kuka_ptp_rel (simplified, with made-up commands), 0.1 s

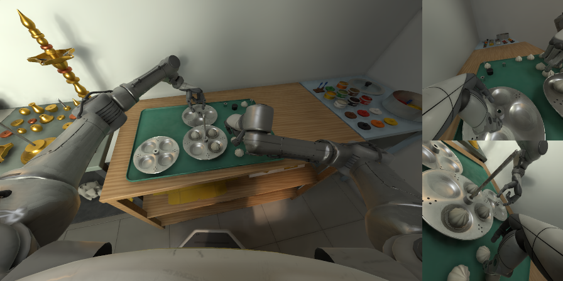R joints 48 44 -60 134 28 -89 46, 550 -96 57, 15 -21 -97, 81 59 0, 27, tips 14 20 134, 17 81 135, 7 47 80, -11 43 71. L joints 69 32 -50 57 105 -73 -25, 745 83 56, -36 -19 -91, -47 88 0, 24, tips 14 -23 135, 17 -78 136, 7 -47 80, -11 -43 71. Torso joints 641. Camera 133 1 535, 63 1 -78, 2 -100 0

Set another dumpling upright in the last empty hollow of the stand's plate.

R: GRIP(27.5)
L: GRIP(24.0)
